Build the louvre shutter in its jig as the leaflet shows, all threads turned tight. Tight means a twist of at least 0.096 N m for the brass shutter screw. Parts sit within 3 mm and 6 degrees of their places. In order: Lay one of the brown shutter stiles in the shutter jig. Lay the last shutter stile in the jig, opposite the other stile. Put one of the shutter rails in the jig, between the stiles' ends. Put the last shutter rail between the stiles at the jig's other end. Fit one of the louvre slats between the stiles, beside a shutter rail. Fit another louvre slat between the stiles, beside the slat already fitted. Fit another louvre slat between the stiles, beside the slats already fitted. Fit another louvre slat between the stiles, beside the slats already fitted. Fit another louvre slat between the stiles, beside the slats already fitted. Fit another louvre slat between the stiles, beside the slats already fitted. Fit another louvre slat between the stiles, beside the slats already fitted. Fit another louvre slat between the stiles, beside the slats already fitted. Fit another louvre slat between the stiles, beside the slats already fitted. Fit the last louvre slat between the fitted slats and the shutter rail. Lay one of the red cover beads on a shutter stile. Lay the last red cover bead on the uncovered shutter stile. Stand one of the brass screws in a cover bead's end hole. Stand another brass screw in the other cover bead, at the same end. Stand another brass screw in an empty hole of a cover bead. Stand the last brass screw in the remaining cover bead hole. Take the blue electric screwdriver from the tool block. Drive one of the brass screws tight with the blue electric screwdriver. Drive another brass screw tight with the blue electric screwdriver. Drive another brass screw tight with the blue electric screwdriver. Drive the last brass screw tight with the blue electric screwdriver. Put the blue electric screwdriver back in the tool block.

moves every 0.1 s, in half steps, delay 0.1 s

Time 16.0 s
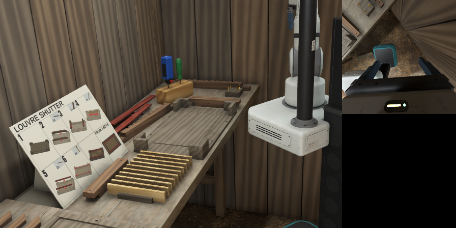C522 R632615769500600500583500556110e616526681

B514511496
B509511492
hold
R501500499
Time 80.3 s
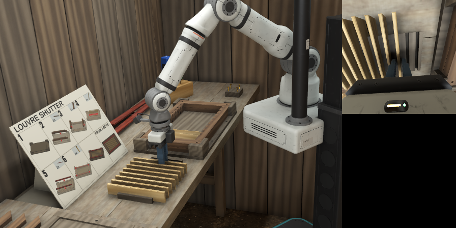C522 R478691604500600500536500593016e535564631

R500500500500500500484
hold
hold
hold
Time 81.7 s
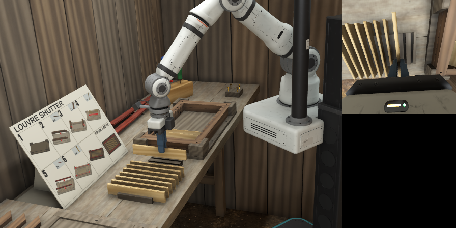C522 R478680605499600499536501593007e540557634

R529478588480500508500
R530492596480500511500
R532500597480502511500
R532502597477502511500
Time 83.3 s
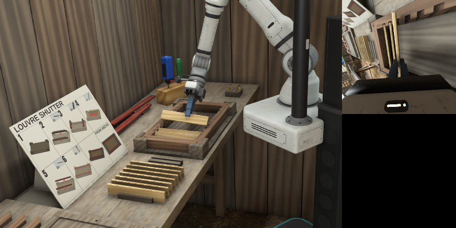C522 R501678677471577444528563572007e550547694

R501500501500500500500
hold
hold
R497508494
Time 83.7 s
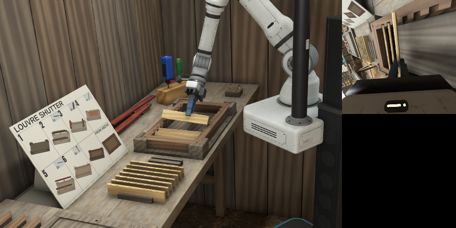C522 R502679679470577443528564571007e551547696

R496514487501502501500
R496518484
R496516484500502503500
R497512489
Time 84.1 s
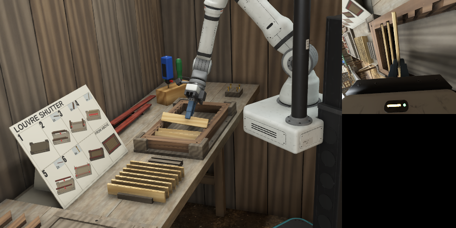C522 R501681676469577444528564572007e549549695

R500508492499498499500
R499510490497494494500
R496514487497492491500
R492522483497492491500
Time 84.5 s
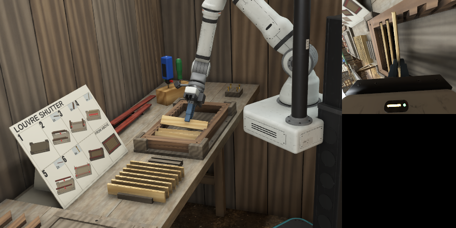C522 R500684675472576442528565571007e546551695

R491526479497494494500
R491526479
R492522483
R496512490
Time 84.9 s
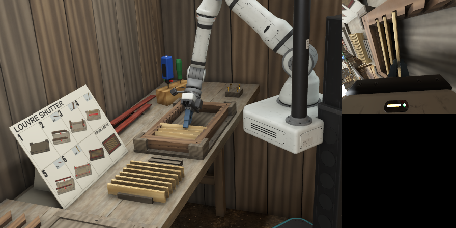C522 R499689670477576440528565571007e541555694

R499504496
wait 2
R499502499500500500510
R499502499500500500509
hold
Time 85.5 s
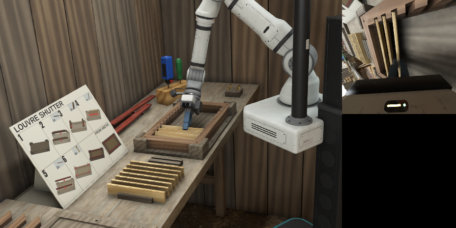C522 R498690670476576440528565571007e539557694

hold
hold
hold
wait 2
R507478516
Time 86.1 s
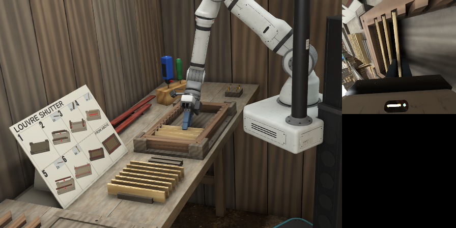C522 R498690670476576440528565571016e539557694

R512460527501500499500
R510454516504500499500
R500462489509500497500
R487476452511500495500
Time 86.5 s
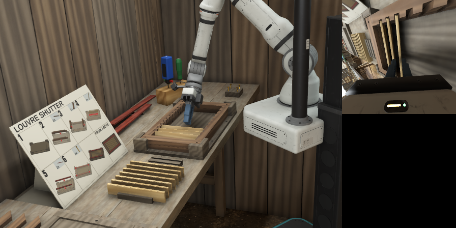C522 R500684673477577441528564572016e544552694

R479486423516500493500
R474494406519500493500
R473498402520500492500
R471498403521500491500
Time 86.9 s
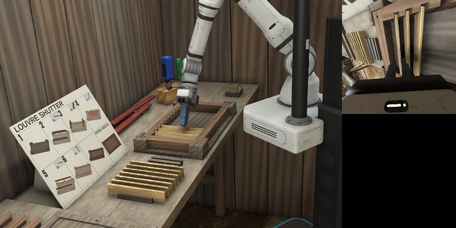C522 R495680657481585451531553579016e546547680

R468498403523500492500
R466500403524500491500
R465502406526500489500
R464504407526500489500
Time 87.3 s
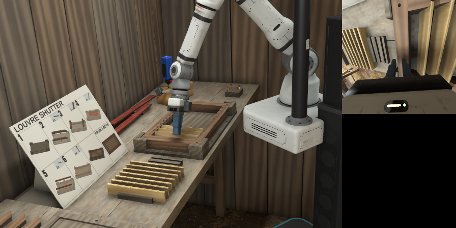C522 R489680637487593466533536587016e545546663

R465504406524500491500
R467508407524502491500
R467510407524502491500
R467512407523502492500
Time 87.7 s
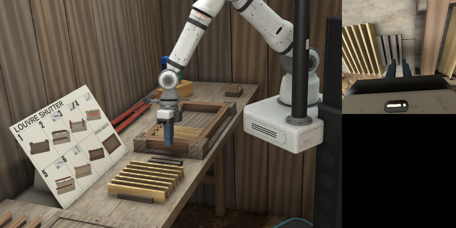C522 R482682617494598484535517592016e542550647

R468510409520500492500
R474510423519500493500
R480508444514500495500
R491504470
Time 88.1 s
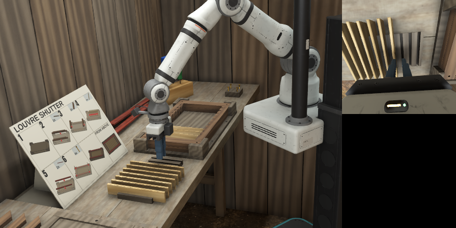C522 R476684600499600498536502593016e538560632

R496500490
hold
hold
R500516500
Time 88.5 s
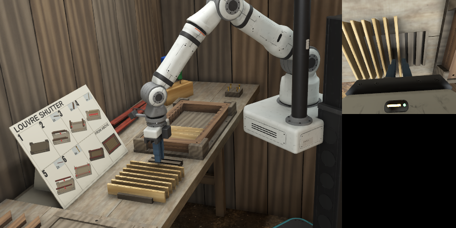C522 R475684597500600500536500593016e537563629

R501530501
R501538501
R500532500
R500520500
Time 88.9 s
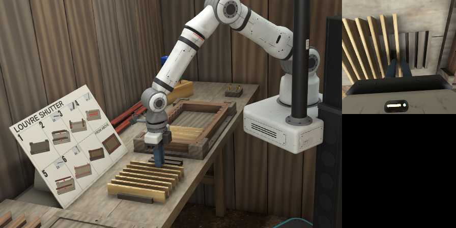C522 R475690598500600500536500593016e535566628

R500508500
hold
R500498500500502500484
hold
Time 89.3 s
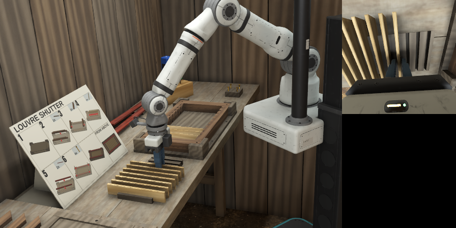C522 R475692598500600500536500593016e534567628

R500500500500500500500
hold
hold
hold
R500472500
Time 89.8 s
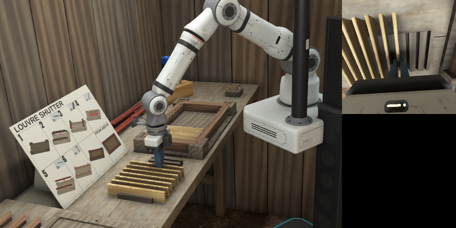C522 R475692597500600500536500593007e534567628

R501446501
R503428506499500501500
R505432517494500503500
R512448541487500507500
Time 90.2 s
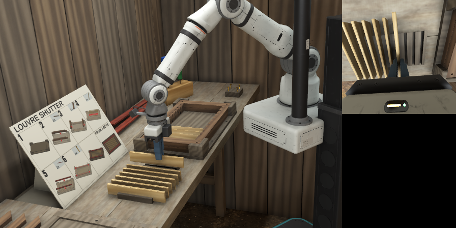C522 R476681598499600499536501593007e537562630

R522466570477500511500
R529484591471502513500
R530494598470502515500
R533500598474502514500
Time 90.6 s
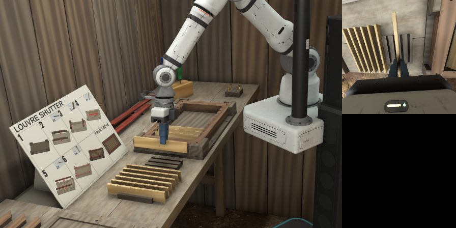C522 R479675610493599485536517592007e544550642

R533500598477500514500
R534500600480500511500
R533500601484500510500
R534500600487500507500
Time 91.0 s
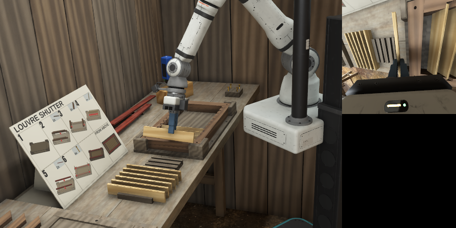C522 R487675634483593467535537586007e548544657

R537500600490500504500
R537504600490500504500
R536506601487500507500
R536510601486500508500
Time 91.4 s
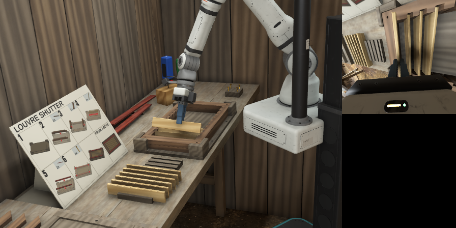C522 R494676655479589459533546582007e551542671

R534510600484500510500
R534510600483500508500
R533510596481500509500
R528510581486500508500
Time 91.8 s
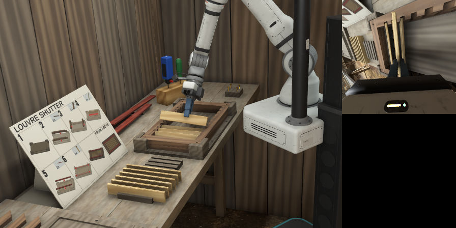C522 R501677675473582449530558576007e552544688

R521508560489500505500
R512504533494500503500
hold
hold
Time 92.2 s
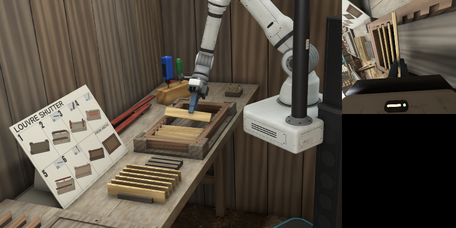C522 R505679686470577443528564572007e553548700

R500500497500500500500
hold
R499500499
R497506494
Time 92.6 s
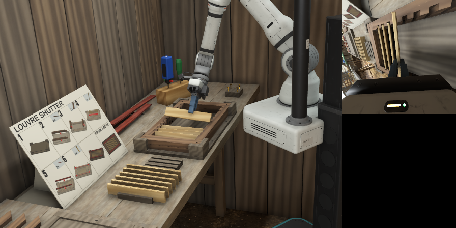C522 R505679686470576443528564571007e553548701

R496512490500502503500
R496516487
R498516486
R499512487
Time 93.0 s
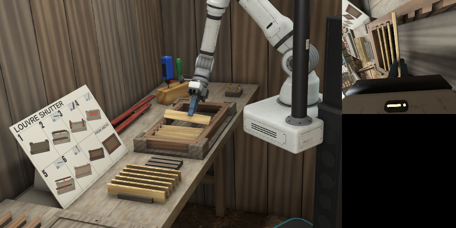C522 R504681684469576443528565571007e551549701

R500510489
R497510491499496496500
R495514489497492491500
R492522483497490491500
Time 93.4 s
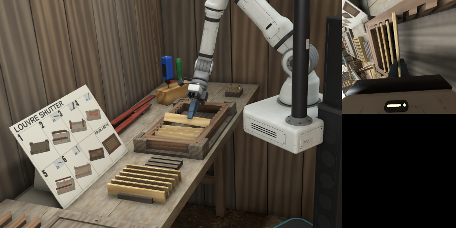C522 R503684682471576442528565571007e548551700

R491526479497494494500
R491526479
R492522483
R496512490
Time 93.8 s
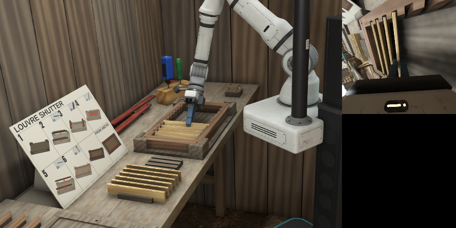C522 R501689678476576440528565571007e543556700

hold
hold
R499502499500500500510
R499502499500500500509
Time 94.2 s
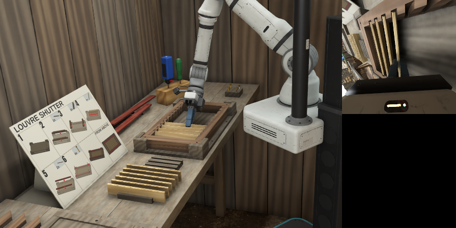C522 R501690677476576440528565571007e542557699

hold
hold
hold
hold
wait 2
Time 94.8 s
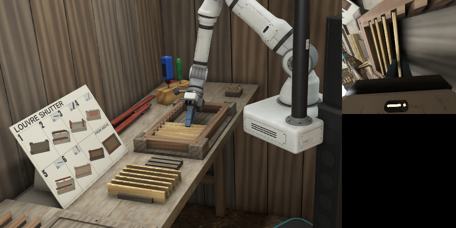C522 R501690677476576440528565571016e541557699

R507478516
R511458526501500499500
R508452514504500499500
R499462487509500497500
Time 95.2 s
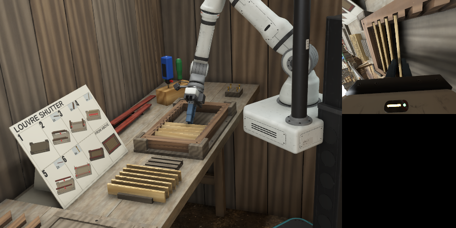C522 R502685680476577441528564572016e545554700

R486478447513500493500
R477488417517500492500
R470496402520500492500
R468498400520500492500
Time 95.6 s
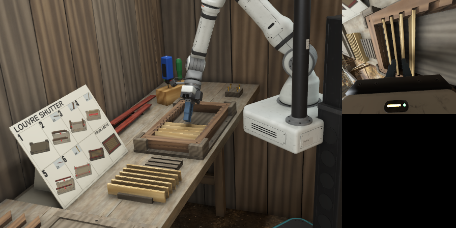C522 R499681668480583449530555578016e547547689

R468498400520500492500
R466498400520500492500
R466498400520500492500
R464498402520500492500
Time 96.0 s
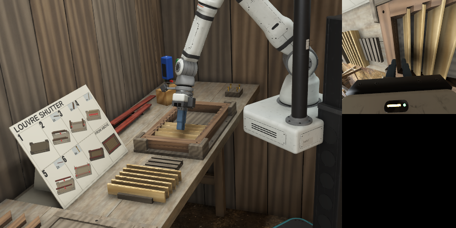C522 R493680648485591462533541585016e546545670

R464500402520500492500
R464502402520500492500
R464504402520500492500
R464506402520502492500
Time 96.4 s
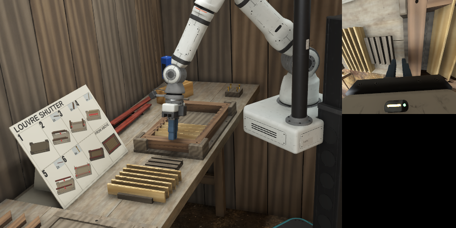C522 R485681627491597476535526590016e544547654

R464508402520502492500
R466510403519500493500
R466510403519500493500
R465510406519502493500
